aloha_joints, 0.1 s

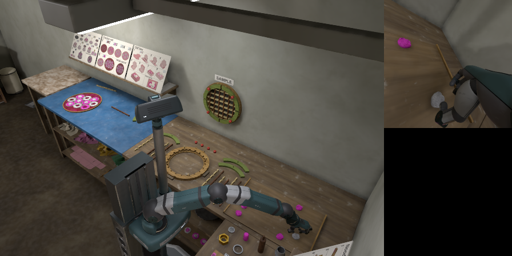R joints -40 60 56 28 0, 631 503 46, -1 0 -100, 76 64 -1, 29, tips 16 16 107, 16 78 108, 7 43 74. Torso joints 514. Base. Camera 800 -524 1393, -54 60 -59, 74 67 -1
[-0.702, 1.048, 0.970, 0.485, 0.002, 0.31, 0.016, 0.016, 0.107, 0.016, 0.078, 0.108, 0.007, 0.043, 0.074, 0.514, 0.000, 0.000, 0.000]

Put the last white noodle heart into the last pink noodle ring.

[-0.699, 1.052, 0.968, 0.477, -0.002, 0.31, 0.015, 0.015, 0.107, 0.016, 0.078, 0.108, 0.007, 0.043, 0.073, 0.514, 0.000, 0.000, 0.000]
